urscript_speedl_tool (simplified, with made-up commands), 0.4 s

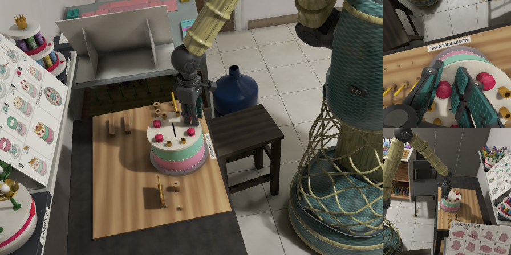R -101 955 1044, -2 100 0, -35 0 -94, 24. Camera 1104, -8 69 72, 99 11 0

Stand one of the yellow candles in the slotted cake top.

speedl(in_tool([0.003, -0.002, -0.005, 0.01, 0.03, 0.00]), a=5)
rq_move(179)
